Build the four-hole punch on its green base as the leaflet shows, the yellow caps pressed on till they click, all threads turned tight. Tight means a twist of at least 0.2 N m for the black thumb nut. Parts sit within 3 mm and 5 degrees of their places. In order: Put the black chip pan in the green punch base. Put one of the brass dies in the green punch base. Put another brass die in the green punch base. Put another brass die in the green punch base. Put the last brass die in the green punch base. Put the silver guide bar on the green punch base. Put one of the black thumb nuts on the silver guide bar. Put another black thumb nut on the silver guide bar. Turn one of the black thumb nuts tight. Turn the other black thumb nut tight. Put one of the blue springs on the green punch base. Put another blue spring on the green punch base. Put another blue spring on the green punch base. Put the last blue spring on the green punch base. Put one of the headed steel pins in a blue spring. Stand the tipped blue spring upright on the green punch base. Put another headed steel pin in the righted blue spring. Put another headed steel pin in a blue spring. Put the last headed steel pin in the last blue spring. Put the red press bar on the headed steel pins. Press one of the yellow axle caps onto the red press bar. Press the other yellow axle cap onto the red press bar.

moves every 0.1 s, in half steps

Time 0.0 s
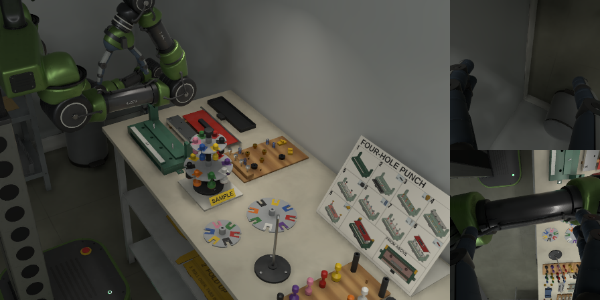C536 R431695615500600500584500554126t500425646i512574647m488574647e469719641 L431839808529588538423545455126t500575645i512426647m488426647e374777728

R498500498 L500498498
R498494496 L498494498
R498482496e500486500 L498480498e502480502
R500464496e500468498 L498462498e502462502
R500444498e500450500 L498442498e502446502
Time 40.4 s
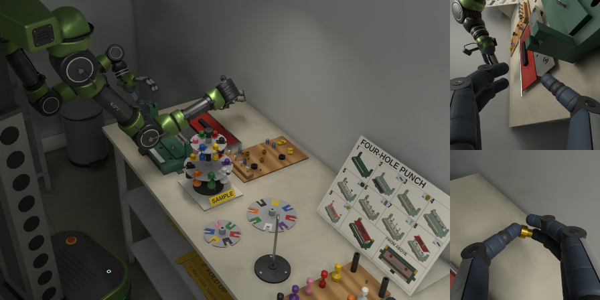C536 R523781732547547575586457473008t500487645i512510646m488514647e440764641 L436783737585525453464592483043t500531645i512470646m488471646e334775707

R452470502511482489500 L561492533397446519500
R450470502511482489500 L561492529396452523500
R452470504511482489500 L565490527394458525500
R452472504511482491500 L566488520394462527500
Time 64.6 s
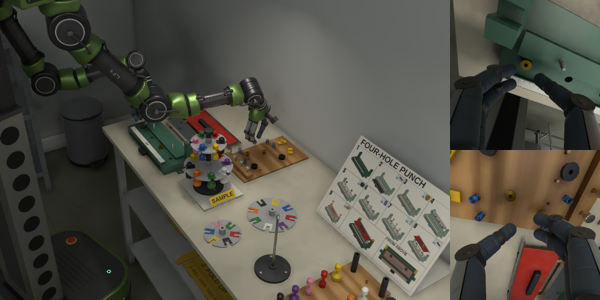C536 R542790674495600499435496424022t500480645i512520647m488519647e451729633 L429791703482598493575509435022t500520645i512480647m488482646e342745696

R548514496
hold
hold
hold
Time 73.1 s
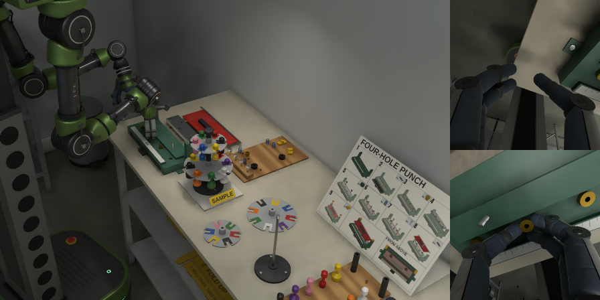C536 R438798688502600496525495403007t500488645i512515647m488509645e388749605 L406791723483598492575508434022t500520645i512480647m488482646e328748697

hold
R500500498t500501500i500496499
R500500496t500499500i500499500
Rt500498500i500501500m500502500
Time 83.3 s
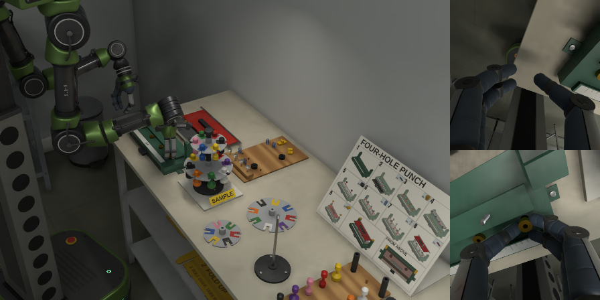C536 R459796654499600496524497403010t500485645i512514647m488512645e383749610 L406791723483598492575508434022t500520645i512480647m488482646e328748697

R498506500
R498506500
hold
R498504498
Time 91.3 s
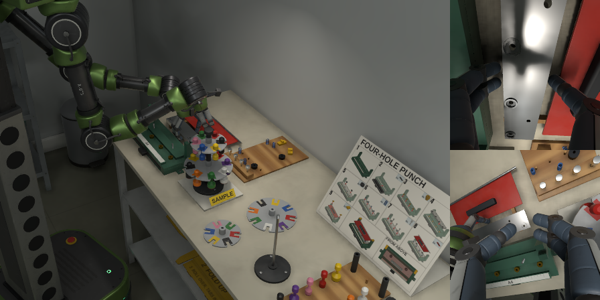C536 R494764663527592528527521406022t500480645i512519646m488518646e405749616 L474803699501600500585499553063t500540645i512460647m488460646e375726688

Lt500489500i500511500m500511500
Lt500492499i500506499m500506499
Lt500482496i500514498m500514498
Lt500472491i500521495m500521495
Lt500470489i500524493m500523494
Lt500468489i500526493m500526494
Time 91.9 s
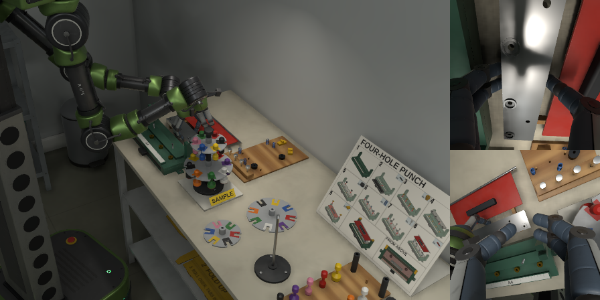C536 R494764663527592528527521406022t500480645i512519646m488518646e405749616 L474804699500600500585500553051t500533645i512466647m488466646e375726688

Lt500469489
Lm500526493
L498492498
L498486498
L498474500
L498462500
L498448500
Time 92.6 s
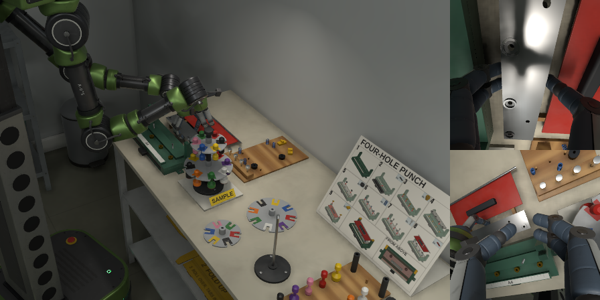C536 R494764663527592528527521406022t500480645i512519646m488518646e405749616 L474802699500600500585500553051t500533645i512466646m488466646e374727688

L494432501500502500500
L476414502509510507500
L452398502517520513500
L427390486521526514500
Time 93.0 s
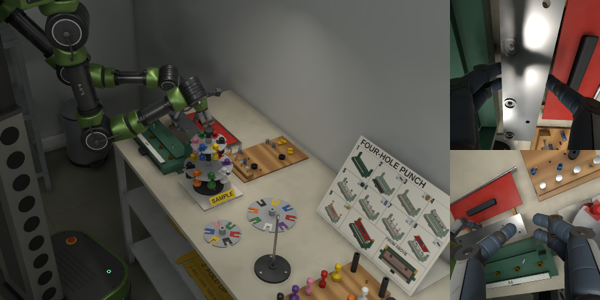C536 R494764663527592528527521406022t500480645i512519646m488518646e405749616 L472791700498600503587500550051t500533645i512466647m488466646e371729688

L407390466521526510500
L390410437516518505500
L383438418510510497500
L387484403497496494500
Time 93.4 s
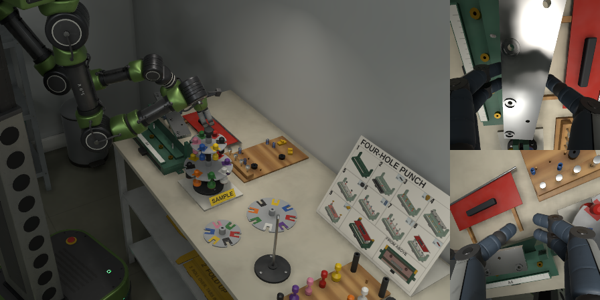C536 R494764663527592528527521406022t500480645i512519646m488518646e405749616 L460777694495599513592499540051t500533645i512466646m488466646e358738684

L403526404487484491500
L440556433479476492500
L479566468475472494500
L501550492480478496500
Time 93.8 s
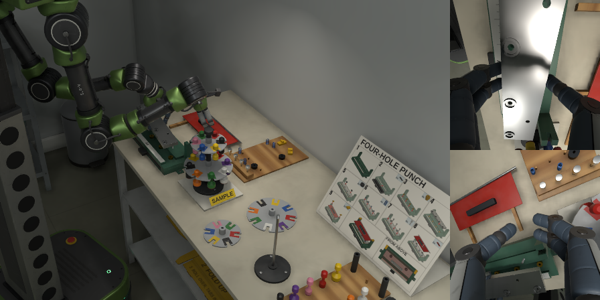C536 R494764662527592528527521406022t500480645i512519646m488518646e405749616 L446782680500600505588498548051t500533645i512466647m488466646e347743682

hold
L502508500
hold
hold
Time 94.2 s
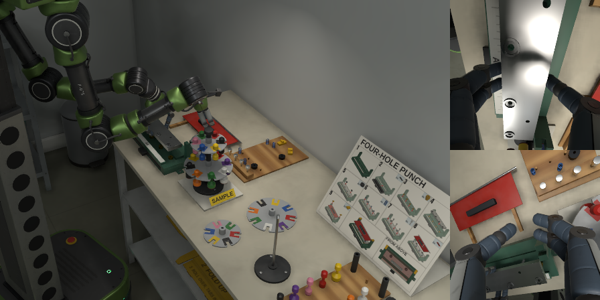C536 R494764663527592528527521406022t500480645i512519646m488518646e405749616 L447786680500600500585500553051t500533645i512466647m488466646e347743683

L496496500
hold
hold
hold
L496496502
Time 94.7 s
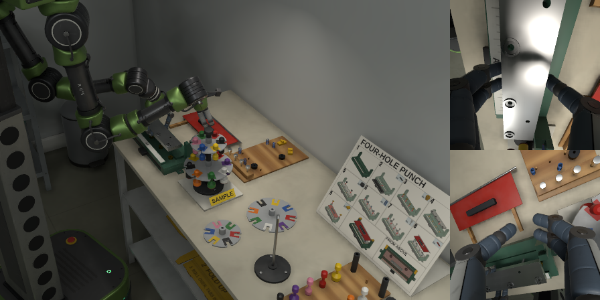C536 R494764663527592528527521406022t500480645i512519646m488518646e405749616 L447787681500600500585500553051t500533645i512466647m488466646e347743683

hold
hold
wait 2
L500496500
L502500500
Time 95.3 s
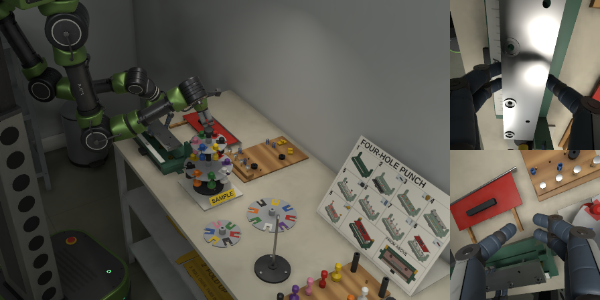C536 R494764663527592528527521406022t500480645i512519646m488518646e405749616 L447787681500600500585500553051t500533645i512466647m488466646e347743683

L506502499500500502500
L506506501
L506508501
L504508502
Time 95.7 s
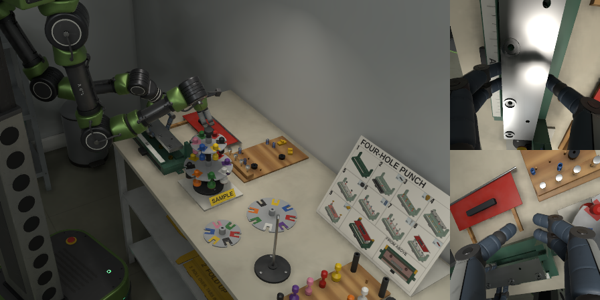C536 R494764663527592528527521406022t500480645i512519646m488518646e405749616 L448788681499600500585501553051t500533645i512466647m488466646e348742683

L502508500
L500508500
L498508500
L498508500
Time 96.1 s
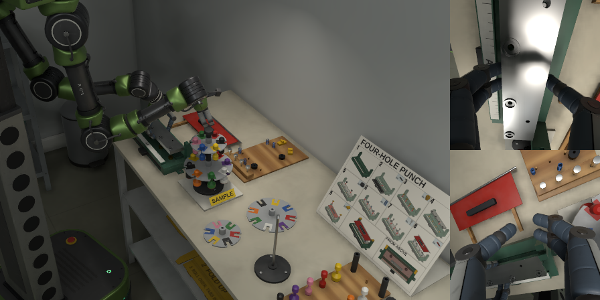C536 R494764663527592528527521406022t500480645i512519646m488518646e405749616 L449790681499600500585501553051t500533645i512466647m488466646e349742683

L496510500
L496510500
L496512498
L498510498
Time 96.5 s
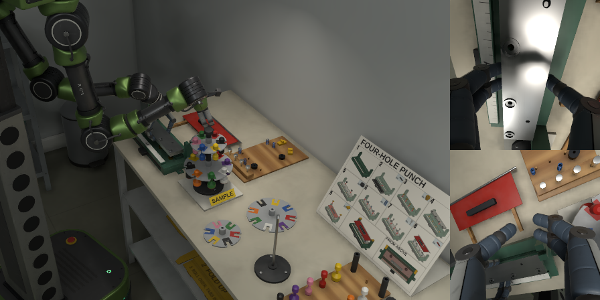C536 R494764663527592528527521406022t500480645i512519646m488518646e405749616 L449793681499600500585501553051t500533645i512466647m488466646e348742683

L498510498
L498510500
L498510500
L498508500
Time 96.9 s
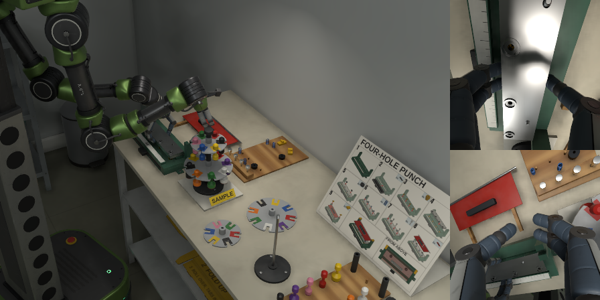C536 R494764663527592528527521406022t500480645i512519646m488518646e405749616 L449795681499600500585501553051t500533645i512466647m488466646e348742683

hold
hold
Lt500470490
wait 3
Rt500497500i500503500m500503500 L496498500t500474492i500523494m500522494
Rt500489500i500512500m500512500 Lt500489498i500510499m500510499
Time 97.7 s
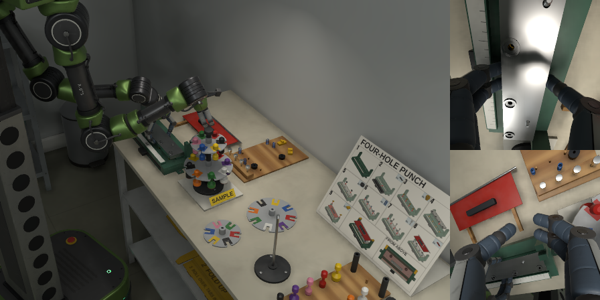C536 R494764663527592528527521406025t500478645i512520646m488520646e405749616 L449796681499600500585501553051t500533645i512466647m488466646e348742683

Rt500484500i500516500m500517500 Lt500501500i500499500m500499500
Rm500514500 Lt500502500i500498500m500498500
Lt500502500i500497500m500497500
Lt500503500i500496500m500496500
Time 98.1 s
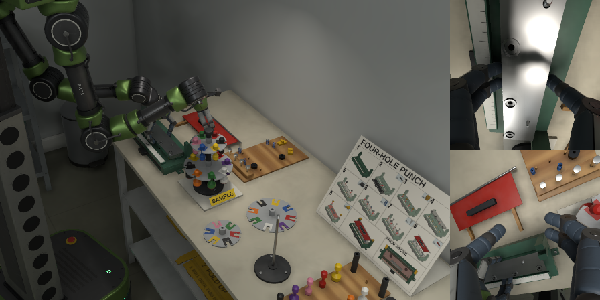C536 R494764663527592528527521406053t500464645i512534646m488534646e405749616 L449796681499600500585501553056t500536645i512463647m488463647e348742683

Lt500506500i500495500m500495500
Li500497500m500497500
Lt500504501m500498500
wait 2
L498496500
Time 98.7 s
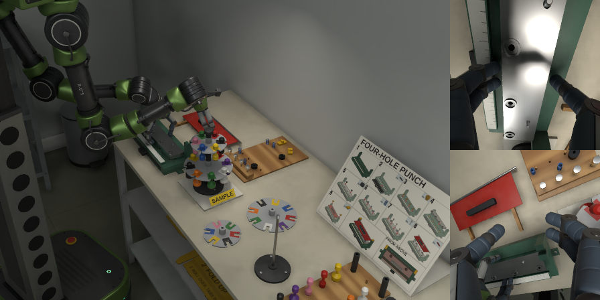C536 R494764663527592528527521406055t500464645i512535646m488535646e405749616 L449796681499600500585501553066t500543646i512460647m488459647e348742683

L498490500
L498480500
L498468500
L498458500
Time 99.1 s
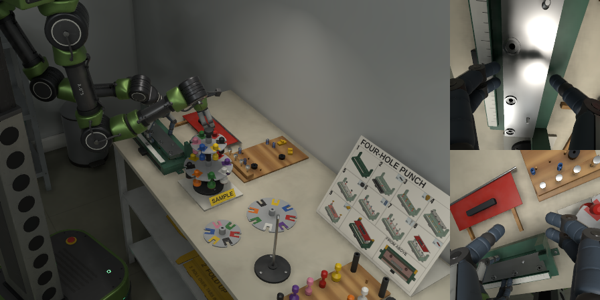C536 R494764663527592528527521406055t500464645i512535646m488535646e405749616 L449794681499600500585501553066t500543646i512460647m488459647e348742683

R498500500500498498500 L498450502
R502510502493488493500 L494446525502498500500
R512522503484472481500 L489446555504496500500
R534538501471454468500 L483448586508494499500
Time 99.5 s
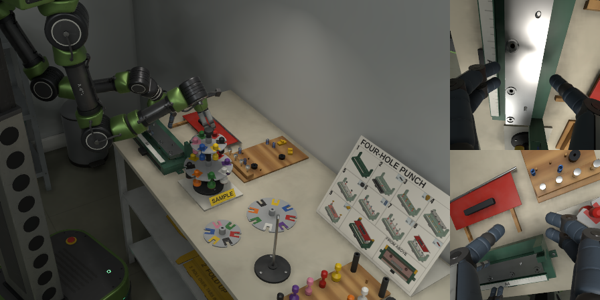C536 R495765663529592527532517407055t500464645i512535646m488535646e406749616 L448786684499600500584500554066t500543646i512460647m488459647e349742684

R558550499460440455500 L481448606510492497500
R582554495453428448500 L480448616510490497500
R594552492451422444500 L480448622510488495500
R598546494451418446500 L480448622512488495500
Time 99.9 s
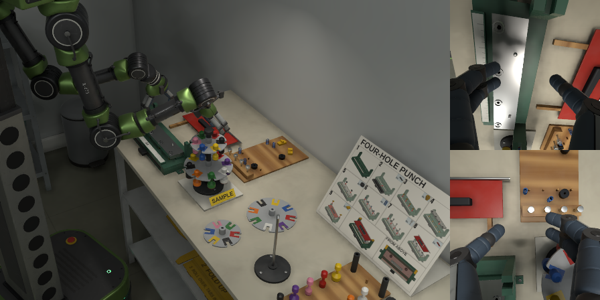C536 R506773662544588519562486423055t500464645i512535646m488535646e413748619 L446778701501600505581496558066t500543646i512460647m488459647e347743688

R598540496452414450500 L481448624511488493500
R592536500452410456500 L480448622511486493500
R587534503451408462500 L481448624511486491500
R579532503451404470500 L483450624511486491500
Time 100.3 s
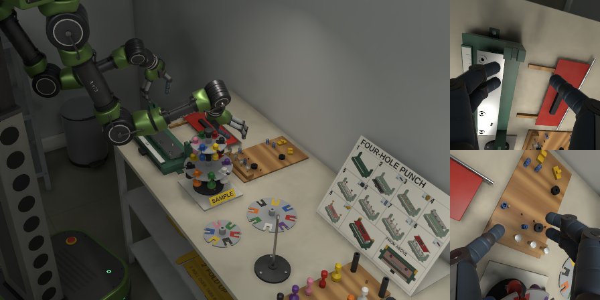C536 R522780661556580521581453466055t500464645i512535646m488535646e423745622 L444770720504599511577490563066t500543646i512460647m488459647e346743692

R571530504452404478500 L483450624511486489500
R558526503451402486500 L483450624511486489500
R550524502451400492500 L483450624511486489500
R540522497452400500500 L483448624511488489500
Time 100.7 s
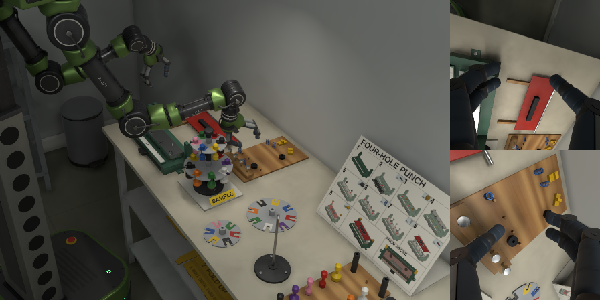C536 R532785662551581528579443523055t500464645i512535646m488535646e435740626 L442763740509598517571482568066t500543646i512460647m488459647e346743697

R531520491450400506500 L485450624511488489500
R523514484449402514500 L485450624509488487500
R516508477448404521500 L487448624509488485500
R513500465446408527500 L487446624507490485500
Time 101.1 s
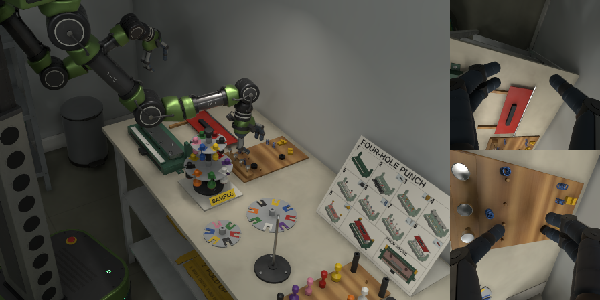C536 R537788660531591528555459573055t500464645i512535646m488535646e447732631 L440755759514597522565475571066t500543646i512460647m488459647e348741703

R508494455445412533500 L484446622505492484500
R508488449447424533500 L485450610505494486500
R506484447452440530500 L484458592503496486500
R503486460466460521500 L489470561
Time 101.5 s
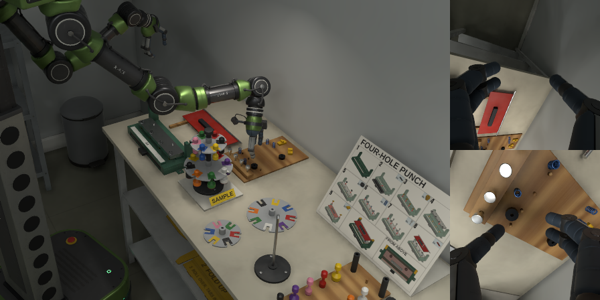C536 R538788653506599508521490597055t500464645i512535646m488535646e457723636 L438747777520595525560468573066t500543646i512460647m488459647e350739710

L491482533501498494500
hold
hold
hold
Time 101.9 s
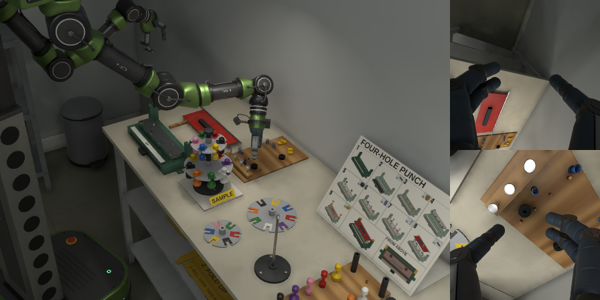C536 R538787649500600500513500599055t500464645i512535646m488535646e459721637 L438745781522594525559466573066t500543646i512460647m488459647e350738712

R498498500500500500500
hold
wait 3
R496496498
L496498496
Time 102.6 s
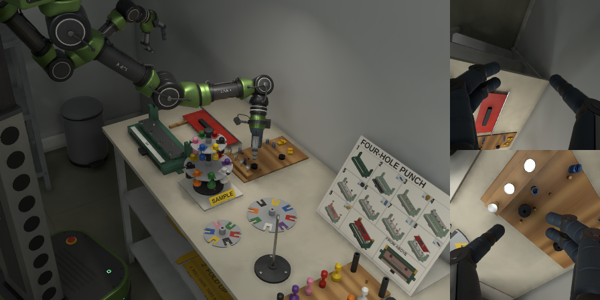C536 R539787649500600500513500599055t500464645i512535646m488535646e460720638 L438745781522594525559466573066t500543646i512460647m488459647e350738712

hold
R496496500
hold
hold
R496500500 L498502500
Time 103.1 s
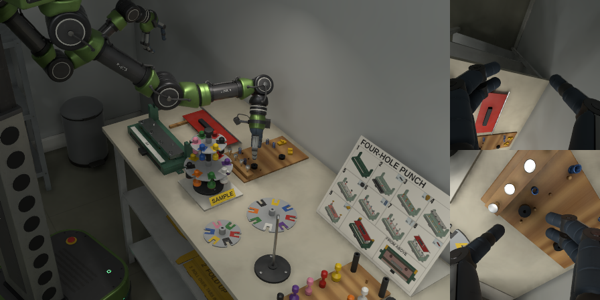C536 R538787649500600500513500599055t500464645i512535646m488535646e459721638 L438745781522594525559466573066t500543646i512460647m488459647e350739712

R496512500e502510502 L498512500e502512502
R496526498e502524502 L498526500e502526502
R496534498e502536502 L496536500e502536502
R498530498e502532502 L498532500e502532504
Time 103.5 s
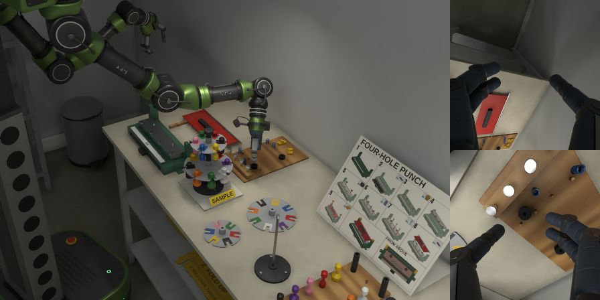C536 R538790649500600500513500599055t500464645i512535646m488535646e459724638 L438749781522594525559466573066t500543646i512460647m488459647e350742712

R498516500
hold
hold
hold
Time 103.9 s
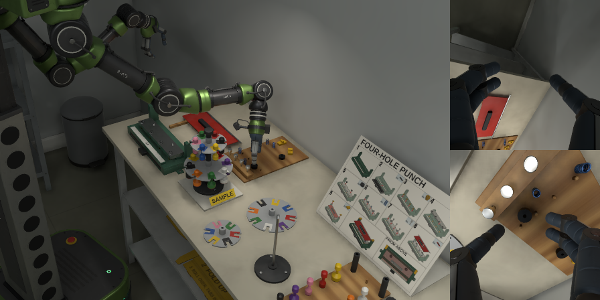C536 R538792649500600500513500599055t500464645i512535646m488535646e459726638 L438751781522594525559466573066t500543646i512460647m488459647e350744712

R496514498t500503500i500497500m500497500
R496530496t500512500i500489500m500489500
R496544496i500488500m500488500
R498548496500502500500t500512500i500488500m500488500
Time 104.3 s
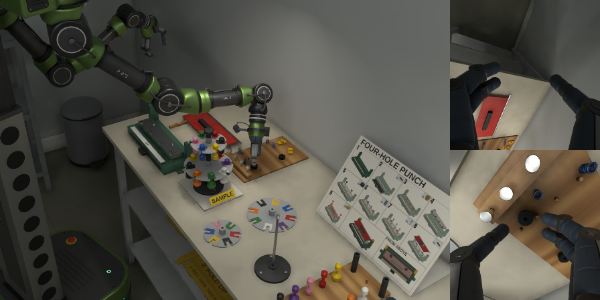C536 R538796649500600500512500599038t500472645i512527646m488528646e460726638 L438751781522594525559466573066t500543646i512460647m488459647e350744712

R498544498t500512500i500488500m500488500
R496534498t500503500i500499500m500499500
R496522498t500504499i500497499m500497499
Rt500503500i500497500m500497500
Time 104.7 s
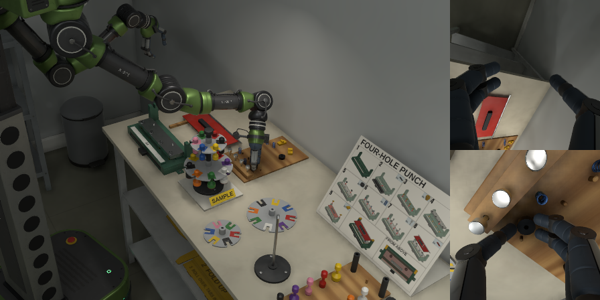C536 R538803649500600500513500599023t500480645i512520646m488521646e462724638 L438751781522594525559466573066t500543646i512460647m488459647e350744712

R496504498t500505500
Ri500496501m500496501
Rt500501500i500499500m500499500
Rt500503499i500497499m500497499
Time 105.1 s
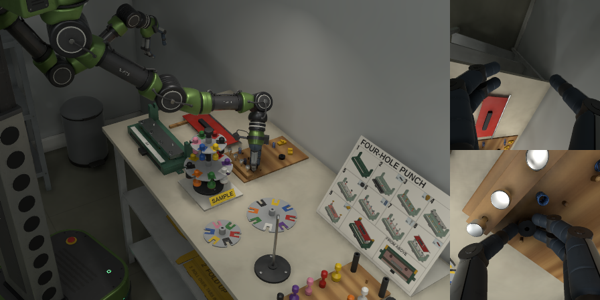C536 R538803649500600500513500599018t500483646i512518647m488518647e462723638 L438751781522594525559466573066t500543646i512460647m488459647e350744712

Rt500507497i500495498m500495498
Rt500508496i500494497m500494497
Rt500508497m500494498
Rt500508497i500493498m500493498
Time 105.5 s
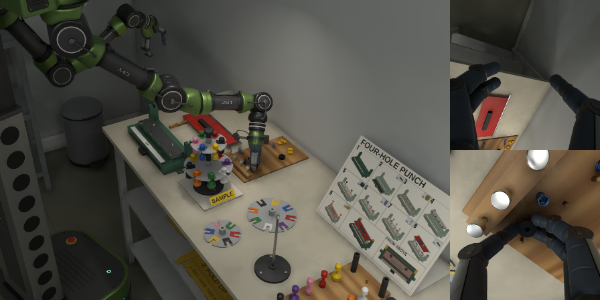C536 R538803649500600500513500599016t500484645i512517646m488517646e462723638 L438751781522594525559466573066t500543646i512460647m488459647e350744712

R496490500
R496484500
R496468500
R499454506500500498500
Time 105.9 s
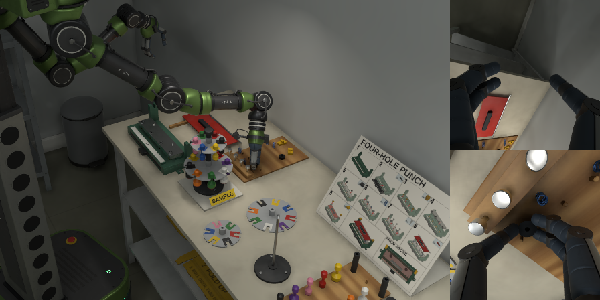C536 R538802649500600500513500599016t500484645i512517646m488517646e461724638 L438751781522594525559466573066t500543646i512460647m488459647e350744712

R503434536501496494500
R508422572503490488500
R511412607506488477500 L496498500
R509406630508486471500
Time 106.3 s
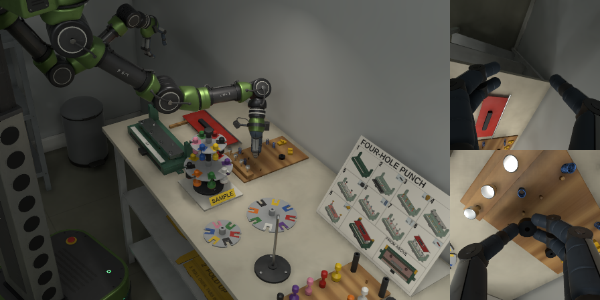C536 R539793655503600501511499599016t500484645i512517646m488517646e459726641 L438751781522594526559466573066t500543646i512460647m488459647e350744712

R506404642513488465500
R503404648517490460500
R497406649523492460500
R491408649527494460500
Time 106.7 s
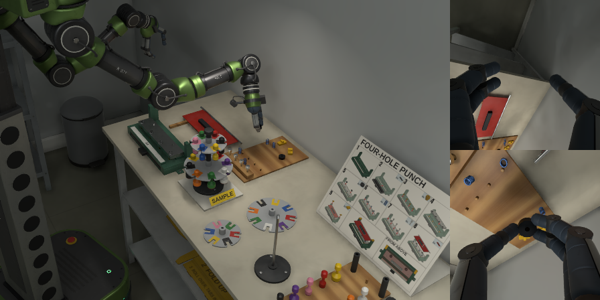C536 R542777680524597510503489599016t500484645i512517646m488517646e453727648 L438751781522594525559466573066t500543646i512460647m488459647e350744712

R487408648531496463500
R481408648533498467500
R478406646536500475500
R474404645538500481500
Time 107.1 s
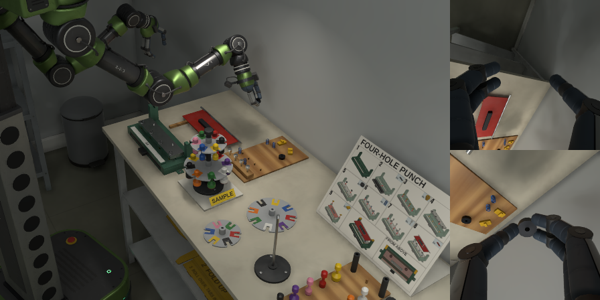C536 R540763703541588525498473596016t500484645i512517646m488517646e449727655 L438751781522594525559466573066t500543646i512460647m488459647e350744712

R474402643541502488500
R474402639540502497500
R478410620537504505500
R482424596529504510500
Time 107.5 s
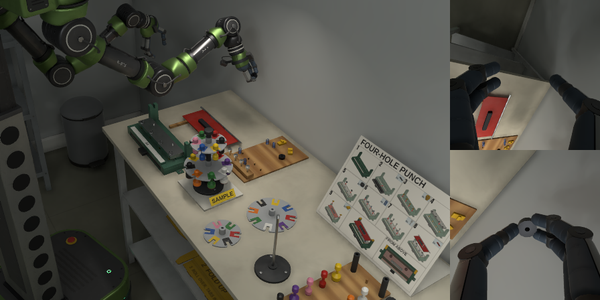C536 R537748726545579542498454589016t500484645i512517646m488517646e449722663 L438751781522594525559466573066t500543646i512460647m488459647e350744712

R487450561519502508500
R493472531
hold
hold
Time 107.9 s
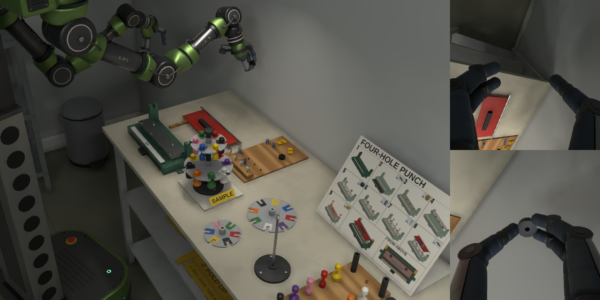C536 R535742733543577548500447585016t500484645i512517646m488517646e451717666 L438751781522594525559466573066t500543646i512460647m488459647e350744712

hold
hold
Rt500507498 B500499497
B500495486
B499489471
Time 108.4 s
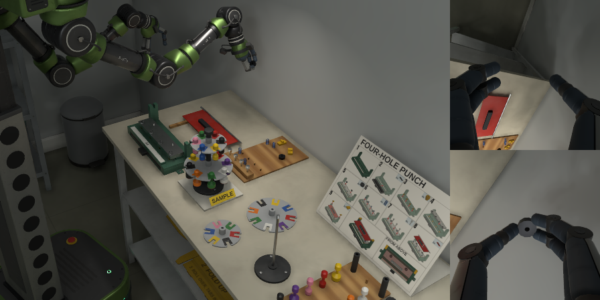C536 R537742731543577547501447585016t500484645i512517646m488517646e452717664 L440751780523594525560466573066t500543646i512460647m488459647e351744711

B499483455
B498479443
B498475432
B498473426
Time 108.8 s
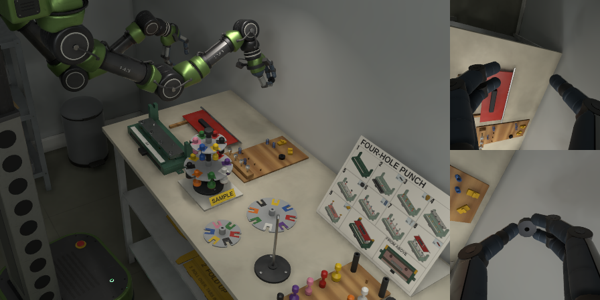C536 R555742694550577540514447584016t500484645i512516646m488517646e460717641 L466751757526594521570466563066t500543646i512460647m488459647e368744703

R496496498502500500500 B498472424
B497473426
B497474430
B498478438
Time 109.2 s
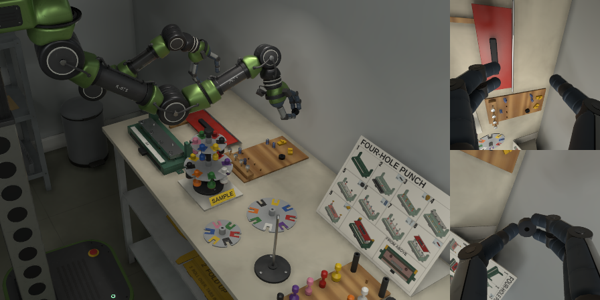C536 R570742639557576530531446578016t500484645i512516646m488517646e466718607 L496751719530594516582466546066t500543646i512460647m488459647e389744687

B499482450
B499487464
R497496506 B499493480
B500497490
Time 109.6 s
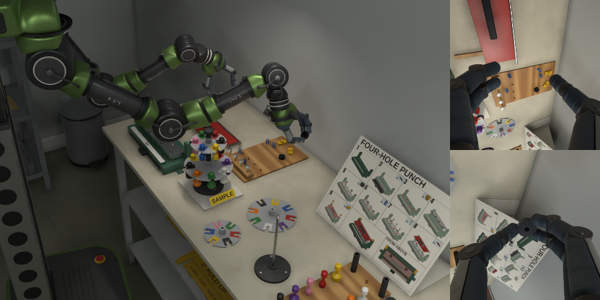C536 R573742609560576523540446574016t500484645i512516646m488517646e466717589 L508751696532594512587466537066t500543646i512460647m488459647e398744677

B502496486
B505490471
B507485455
B509480443
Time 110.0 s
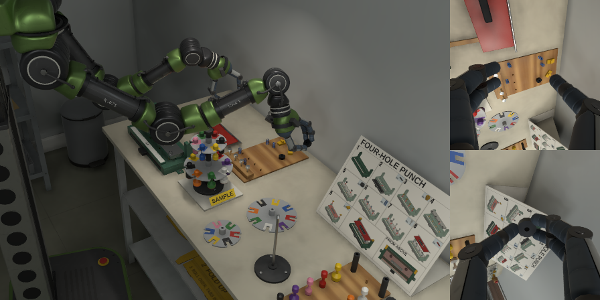C536 R573741592562576518545447572016t500484645i512516646m488517646e466717578 L516751685533594509589466531066t500543646i512460647m488459647e405744671

B510476433
B511474426
B511474424
B510475425
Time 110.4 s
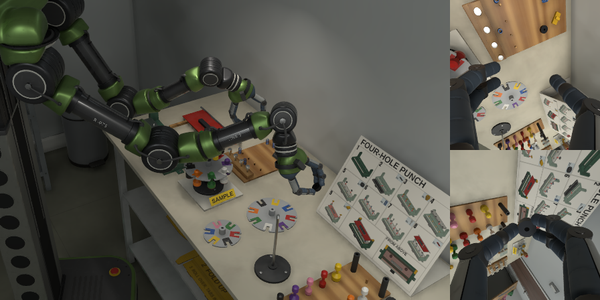C536 R572742538564576506559446561016t500484645i512516646m488517646e464717548 L535751641534594503593466512066t500543646i512460647m488459647e423744652

B509476430
B508479438
B508483450
B506488464
